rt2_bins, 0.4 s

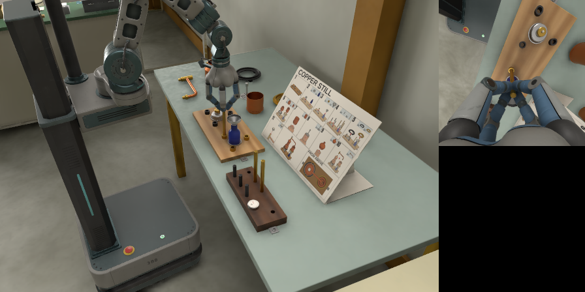R 370 -240 877, 1 0 -100, 89 -45 1, 4, tips 0 -10 156, 12 0 157, 0 14 157, -11 0 157. Base. Camera -124 -1236 1534, 34 72 -60, 89 -46 -4

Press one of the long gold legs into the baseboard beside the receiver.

0 128 128 114 128 128 128 255 128 129 126 129 127 129 128 128 128 128 129 128 128 128 128
